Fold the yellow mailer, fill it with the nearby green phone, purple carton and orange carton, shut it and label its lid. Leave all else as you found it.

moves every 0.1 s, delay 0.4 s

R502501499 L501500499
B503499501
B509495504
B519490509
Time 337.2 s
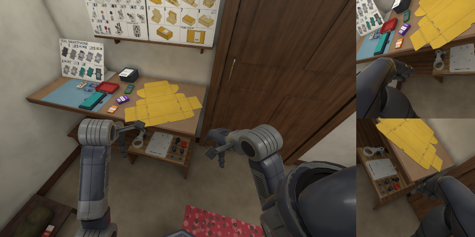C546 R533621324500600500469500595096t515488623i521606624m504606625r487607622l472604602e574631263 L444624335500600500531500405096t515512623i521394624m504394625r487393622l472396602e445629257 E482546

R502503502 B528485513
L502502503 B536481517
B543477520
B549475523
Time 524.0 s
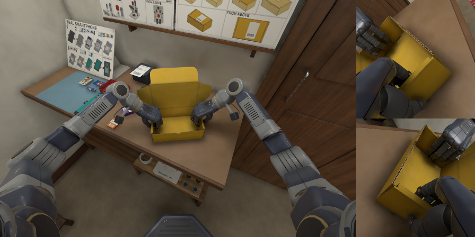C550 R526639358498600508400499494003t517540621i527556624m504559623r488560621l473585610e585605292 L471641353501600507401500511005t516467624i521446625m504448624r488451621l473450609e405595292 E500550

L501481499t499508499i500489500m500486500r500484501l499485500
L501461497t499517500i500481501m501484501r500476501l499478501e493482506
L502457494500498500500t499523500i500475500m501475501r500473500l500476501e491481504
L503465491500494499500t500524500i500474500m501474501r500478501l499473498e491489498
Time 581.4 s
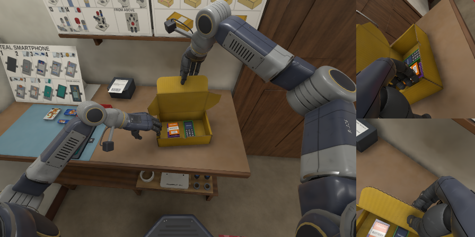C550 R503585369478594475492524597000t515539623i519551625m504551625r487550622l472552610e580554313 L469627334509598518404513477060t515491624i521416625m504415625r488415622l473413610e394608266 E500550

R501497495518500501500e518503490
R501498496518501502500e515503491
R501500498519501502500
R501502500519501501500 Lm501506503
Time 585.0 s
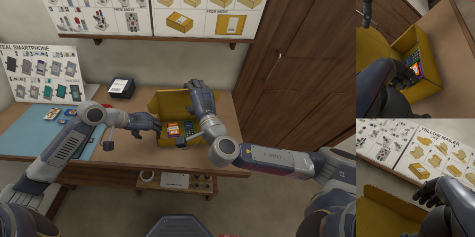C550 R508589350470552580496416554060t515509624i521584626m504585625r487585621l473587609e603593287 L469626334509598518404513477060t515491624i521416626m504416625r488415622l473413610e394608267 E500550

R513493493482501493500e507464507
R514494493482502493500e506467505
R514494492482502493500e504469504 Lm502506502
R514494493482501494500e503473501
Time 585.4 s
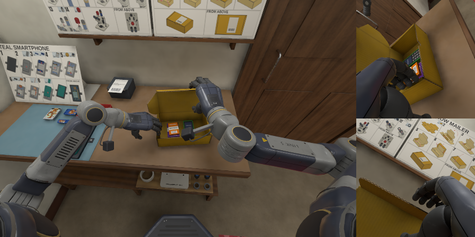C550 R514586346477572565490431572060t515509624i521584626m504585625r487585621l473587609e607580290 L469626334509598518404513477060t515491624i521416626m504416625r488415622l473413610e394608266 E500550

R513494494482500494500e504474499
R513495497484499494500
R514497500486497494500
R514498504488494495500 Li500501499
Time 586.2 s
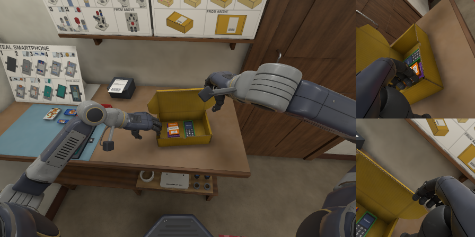C550 R528582340494597522480477595060t515509624i521584626m504585625r487585621l473587609e611560289 L469626334509598518404513477060t515491624i521416626m504416625r488415622l473413610e394608266 E500550

R514504524500482500500e504515492 Li499500501
R514505525501482500500
R514505525501482500500
R514505526501481500500
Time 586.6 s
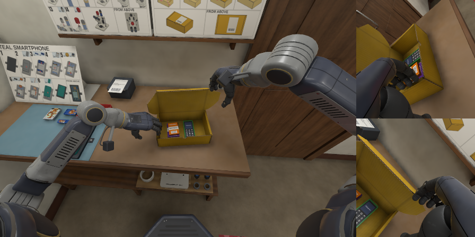C550 R534582346495599512461487591060t515509624i521584626m504585625r487585621l473587609e614564285 L469626334509598518404513477060t515491624i521416625m504416625r488415622l473413610e394608266 E500550

R514505526500481500500
R513505526500481500500
R513505525501481500500 Li501501500
R508506524502481501500
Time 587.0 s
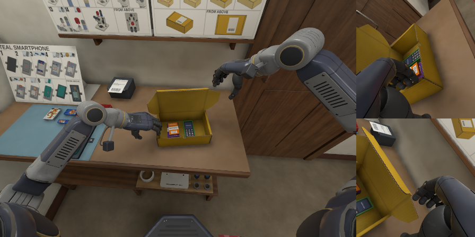C550 R541584357491599510437487577060t515509624i521584626m504585625r487585621l473587609e613571285 L469626334509598518404513477060t515491624i520416626m504416625r488415622l473413610e394608266 E500550

R499509523502482502500
R485512520502483504500e479503520 Lm501504503
R472515517503484506500e477506519
R470522511503488506500
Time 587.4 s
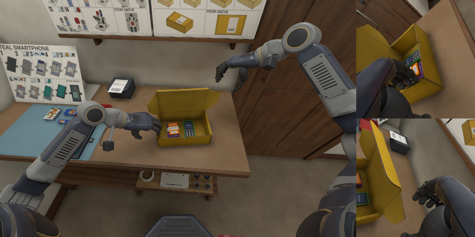C550 R547586368487599507418486555060t515509624i521584626m504585625r487585621l473587609e606573292 L469626334509598518404513477060t515491624i521416625m504416625r488415622l473413610e394608266 E500550

R477531504502494504500
R487528499501498502500
R494514499
hold
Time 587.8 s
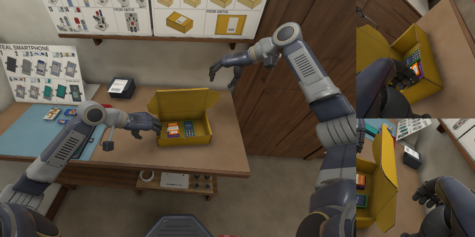C550 R539592376478597506408477532060t515509624i521584626m504585625r487585621l473587609e597576301 L469627334509598518404513477060t515491624i521416625m504416625r488415622l473413610e394608266 E500550

hold
hold
R500500495501504500500
R501501490502509501500
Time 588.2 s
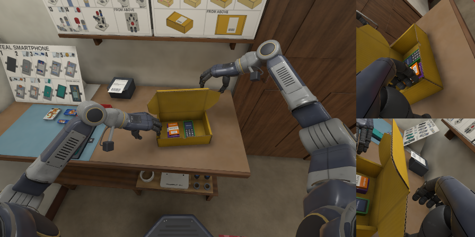C550 R534601376475597506408474528060t515509624i521584626m504585625r487585621l473587609e595581300 L469627334509598518404513477060t515491624i521416625m504416625r488415622l473413610e394608266 E500550

R501501487503510502500e517513479 Lm501503504
R500501487503510502500
R499502488502510502500t501501501
R497503488502510502500
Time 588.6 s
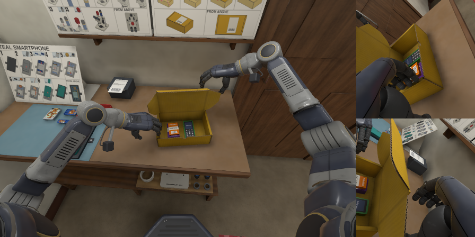C550 R534601374475596510410473534061t514509624i521584626m504585625r487585621l473587609e598584296 L469627334509598518404513477060t515491624i521416625m504416625r488415622l473413610e394608266 E500550

R497503488502510502500 Lm501503503
R497502489501510502500t501501500
R496502491499510503500
R494502494498511503500
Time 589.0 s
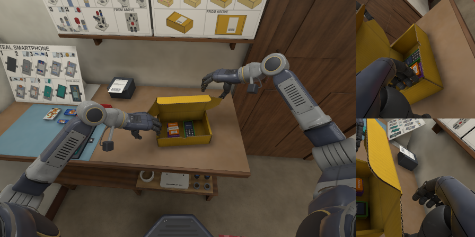C550 R534602369474595518417469546060t514509625i521584626m504585625r487585621l473587609e604590288 L469626334509598518404513477060t515491624i521416625m504416625r488415622l473413610e394608266 E500550

R494503495497511502500t503499500e504500494
R493503495496510502500
R492502497495510502500t505499500
R491501500494509502500t506499500
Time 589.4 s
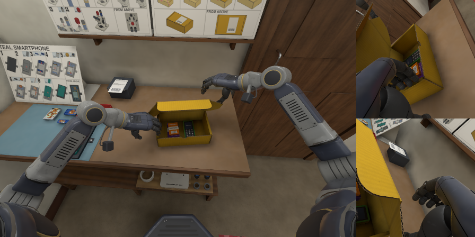C550 R533602365474594522427466559059t512510625i521584626m504585625r487585621l473587609e606593282 L468626334509598518404513477060t515491624i521416625m504416625r488415622l473413610e394608266 E500550

R489500501493508501500t507500500
R488501502492507501500t508500500 Lm501502503
R481500505491502500500t509501500
R475499507491497499500t511502501 Lm501501503
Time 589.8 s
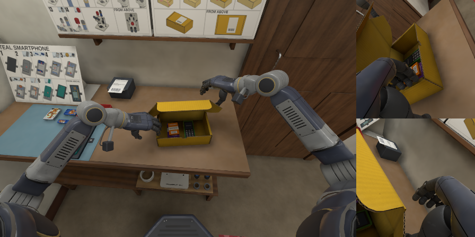C550 R530603364474595519438468572060t511509624i521584626m504585625r487585621l473587609e607592282 L468626334509598519404513477059t515491624i521416625m504416625r488415622l473413610e394608266 E500550

R483500505496493499500t514503501 Li500499500m501500503
R496501501501491500500t516503501 Lm501498503
R504501500503490500500t516503501 Lm501497503
R507501500503490500500t514503500e502501497 L496512497t500496500m501501502r500504500l500503500
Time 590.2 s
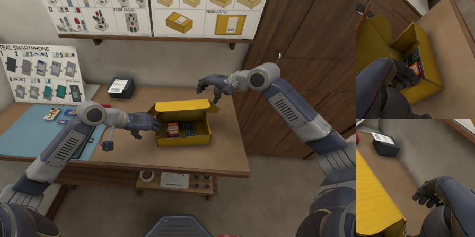C550 R525602367476597509440478577062t508507623i521584626m504585625r487585621l473587609e603587290 L468626334508598518404513476058t515491624i521417625m504419625r488415622l473413610e393608266 E500550

R508500500503490500500 L492497490496498505500t500492500i500504500m500502501r500507500l500507500
R508499500504490500500 L487480484495496504500t500492500i500505500r500503500l500503500
R510498500504490500500t497499500 L484465492495490500500t500493499i500506500m500505499
R510498499503491499500t491498501 L482458504494486497500t500502500i500501500m500501500r500499500e487477511
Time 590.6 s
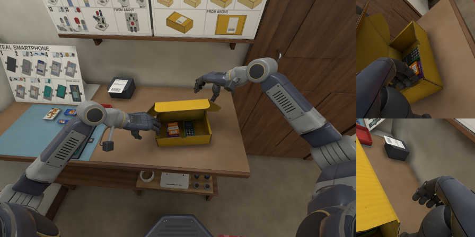C550 R526602367476597508429476566059t519510625i521584626m504585625r487585621l473587609e603587290 L468627334508598518404512476059t515490624i521415625m504416624r488416622l473414610e394608266 E500550

R507499500502495499500t491498500 L483459514494485496500e488474516
R502500500501498500500t494499500 L484463519494485496500t500507500i500496500m500497500r500497500l500497500
L487468526497488495500t500506500i500496500m500496500r500496500l500496500
L491473533500491494500
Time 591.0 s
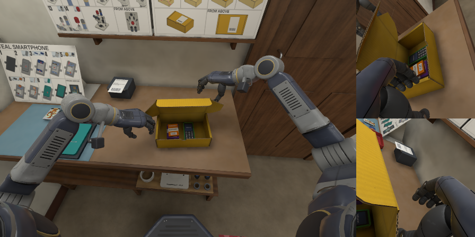C550 R531602367475596509420474554059t521510624i521584626m504585625r487585621l473587609e603588289 L462613331506599512408510463047t515482624i521421625m504420625r488419622l473417610e390601266 E500550

L494477539501494493500
L498482543502496493500i500499500e507487523
L508490542503496494500
L518498538503497496500
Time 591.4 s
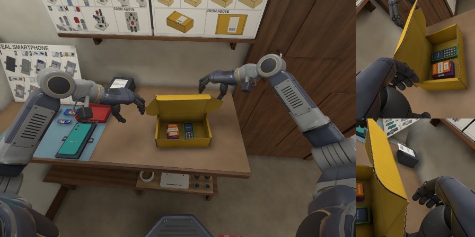C550 R531602367475596510419473552060t515509624i521584626m504585625r487585621l473587609e603588289 L456599343513599508417515446058t515490624i521417625m504416625r488416622l472413610e388593274 E500550

L528507530503498497500
L534513519502498498500
L535518501e512509507
L532519488e507512500
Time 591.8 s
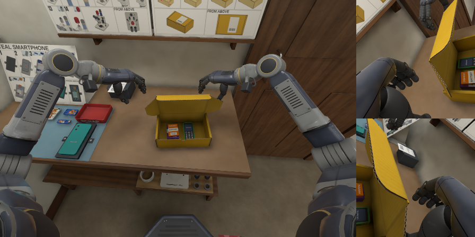C550 R531602367475596510419473552060t515509624i521584626m504585625r487585621l473587609e603588289 L460594361521597511422524442060t515491624i521416625m504416625r488415622l472413610e393589285 E500550

L519511488e504509498
L506504494501500499500e502504499
L500501498
hold
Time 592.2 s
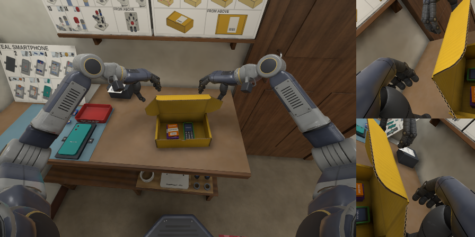C550 R531602367475596510419473552060t515509624i521584626m504585625r487585621l473587609e603588289 L474601364522597513424526441060t515491624i521416625m504416625r488415622l472413610e398592289 E500550

hold
hold
R500500498 L500499498
R500500497 L499499497
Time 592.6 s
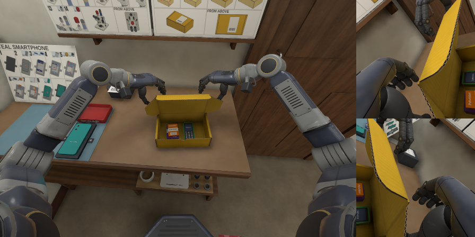C550 R531602367475596510419473552060t515509624i521584626m504585625r487585621l473587609e603588289 L476602363523596514424527441060t515491624i521416625m504416625r488415622l472413610e398593289 E500550

hold
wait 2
R513501510 L482499506499502503500
R527503520 L464498511498504506500
R535507514500500499500e502496500 L457502505497505508500
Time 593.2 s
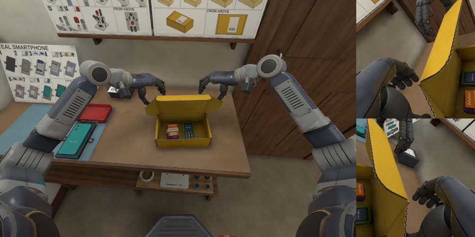C550 R531602367475596510419473552060t515509624i521584626m504585625r487585621l473587609e603588288 L475601363523596514424527441060t515491624i521416625m504416625r488415622l472413610e398593288 E500550

R537513502500499498500e507500492 L457507494496507510500
R534518488501497495500 L465509479496507509500
R527520479502496493500 L474510467497506506500
R515512484501497495500 L481512460499506503500e486511472
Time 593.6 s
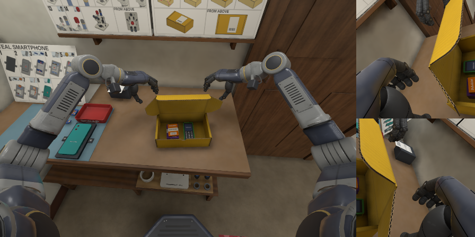C550 R541604372475596510419474552060t515509624i521584626m504585625r487585621l473587609e603587289 L463602365516598510419519444060t515491624i521416625m504416625r488415622l472413610e396589288 E500550

R505503494 L487513457500506502500e488513469
L496513457501506502500e493517470
L506513459503506502500e497519472
L518513460505506502500
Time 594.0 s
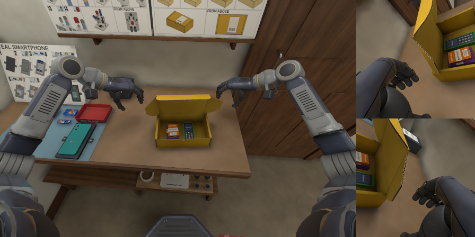C550 R553611367482598510415479548060t515509624i521584626m504585625r487585621l473587609e607591282 L449607353508600505413509452060t515491624i521416625m504416625r488415622l472413610e389591279 E500550

R500499499 L528512463507507502500
L533511474507509502500
L533512488505510502500
L527520502502508501500
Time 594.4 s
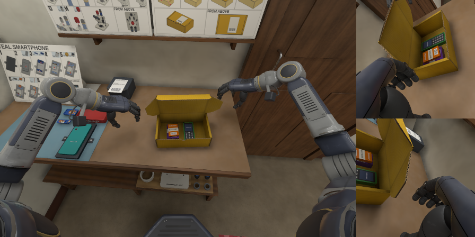C550 R553611367482598510414480548060t515509624i521584626m504585625r487585621l473587609e607590282 L452613335505599510408508461060t515491624i521416625m504416625r488415622l472413610e388600265 E500550

L518526510501506500500e509505510
L508523508500504500500e505504503
L499516502
L496513498
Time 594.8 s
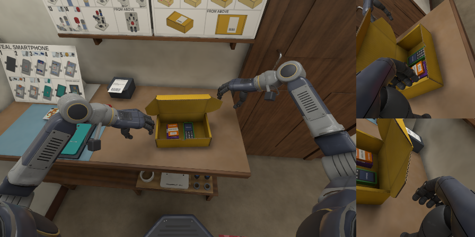C550 R553611367482598510414480548060t515509624i521584626m504585625r487585621l473587609e607590282 L465620329504599517404508474060t515491624i521416625m504416625r488415622l472413610e392606266 E500550

L495516498
L496516499499500502500
Li501502500
Lm502503503
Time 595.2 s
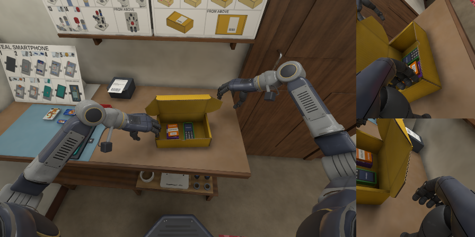C550 R553612367482598510414480548060t515509624i521584626m504585625r487585621l473587609e607590282 L467626332506598517403509477061t515491624i521415625m504415624r488415622l472413610e394607266 E500550

Li501503501
Li501503501
Lm502503504
R499499501 Li501504501
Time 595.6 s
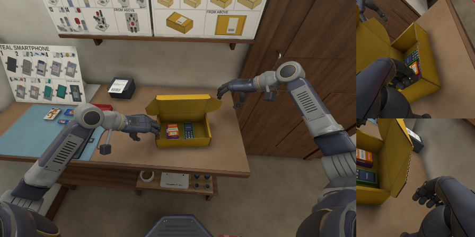C550 R553612368482598510414479548060t515509624i521584626m504585625r487585621l473587609e607591283 L467627332508598520403513478062t515491624i521414625m503414623r488415622l472413610e394610263 E500550

Lm502504504
hold
hold
R498501492 L497515499i500504500
R497503484
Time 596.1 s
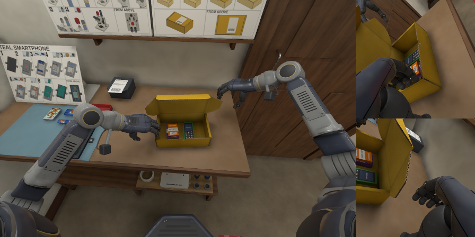C550 R553612368482598510414479548060t515509624i521584626m504585625r487585621l473587609e607590284 L467627333509598520404514478061t515491624i521415626m504415625r488415622l472413610e394610263 E500550

R497504480
R496504480e506508483
R494505479500502500500e506509481
R493506477500506500500e504512477 Li500503499
R488508476500510500500e502515475
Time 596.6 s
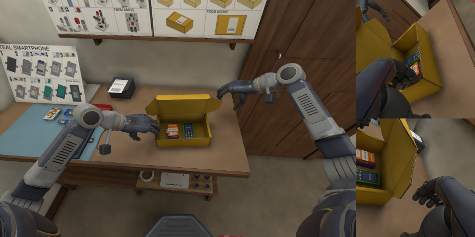C550 R552612363482598510415479548060t515509624i521584626m504585625r487585621l473587609e608593279 L467627333509598520404514478060t515491624i521416626m504415625r488415622l472413610e394610263 E500550

R484508476499512500500e501515476
R479506479499514500500i501502499e499513481 Li500502500
R477504484500515500500e497510487
R483502490500509500500
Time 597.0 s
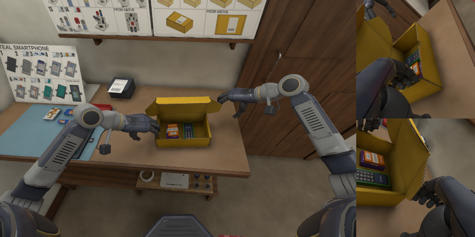C550 R550615353483598512418479553059t515509624i521583626m504585625r487585621l473587609e610599269 L467627333509598520403514478059t515491624i521417625m504416625r488415622l472413610e394610263 E500550

R492501497500503500500i502503500 Li500501501
Lm502501504
Ri503503501
hold
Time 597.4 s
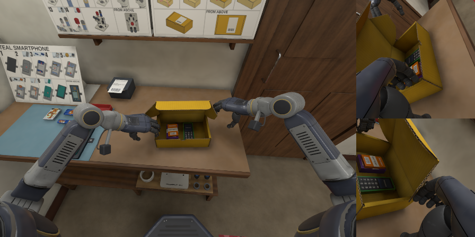C550 R543617346485598516431479570059t515509624i520583625m504585625r487585621l473587609e609603263 L467627333509598520403513477059t515491624i521417625m504416625r488415622l472413610e394610263 E500550

Li500501500
hold
R493501498499502499500
R485501494499509499500
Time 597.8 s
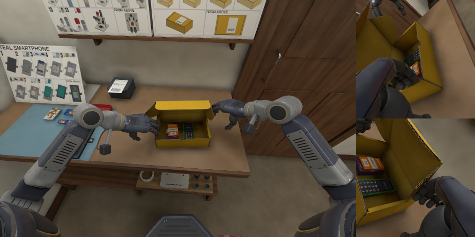C550 R542617345485598516433478571060t515509624i520584625m504585625r487585621l473587609e609604262 L467627333509598520404513477059t515491624i521416626m504416625r488415622l472413610e394610263 E500550

R479500492499514499500 Lm502500503
R478499495500515500500 Li500500499
R488498501500509500500i501501499
R506499505500496499500e507491501
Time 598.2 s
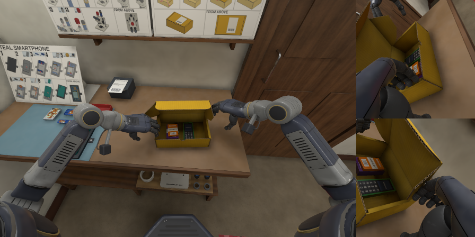C550 R541618345486598516436479574060t515509624i522584626m504585625r487585621l473587609e608605263 L467627333509598520404513477059t515491624i521417626m504416625r488415622l472413610e394610263 E500550

R522498509500487499500
R528497511500484499500 Li500500501
R529496514500483500500i499500500
R528496516500483500500
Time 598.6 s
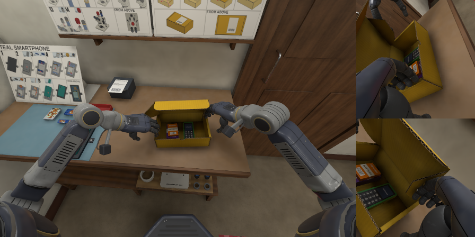C550 R535617343488598518448479583060t515509624i522585625m504585625r487585621l473587609e607605264 L467627333509598520404513477060t515491624i521416625m504416625r488415622l472413610e395610263 E500550

R523497513500487500500i499499501
R511498507500493500500 Li500501500
hold
Li500501500
